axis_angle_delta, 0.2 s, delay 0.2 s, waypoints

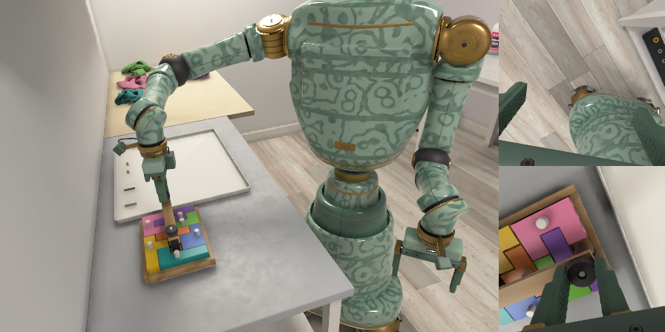R 523 -374 867, 0 0 -100, -83 -55 0, 27. L 401 254 710, 0 0 -100, 0 -100 0, 110. Base. Camera 1073 196 1373, -75 -42 -51, -45 89 -7

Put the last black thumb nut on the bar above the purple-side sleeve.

right position: 0.0 0.1 0.0; rotation: 0.01 -0.01 -1.00 29.3; gripper: 2.2
left position: 0.0 0.0 0.0
base: 0.0 0.0 0.0
